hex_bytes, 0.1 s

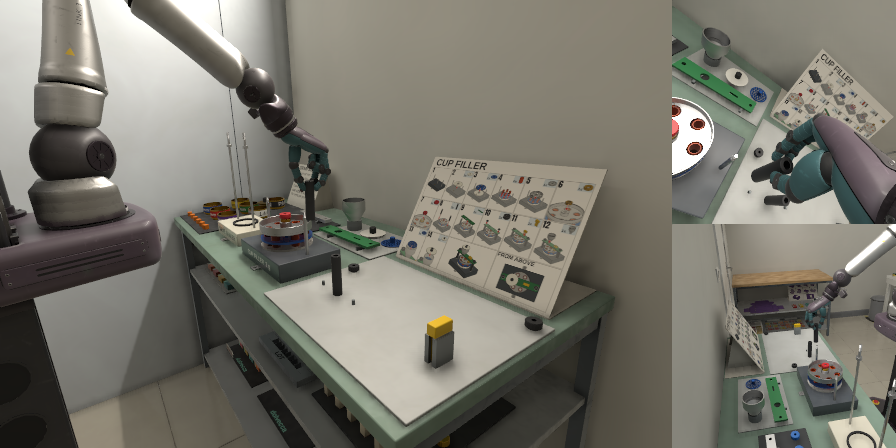R -67 145 839, -1 100 -1, 87 1 49, 13, tips 15 30 124, 24 55 126, 6 59 126, -10 43 56, -22 42 51. Base. Camera 382, -1 28 96, 100 5 0

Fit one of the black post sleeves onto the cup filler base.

8A880A7BF8207F37D5FFB800800800800800800800800800800800800800800800800800800
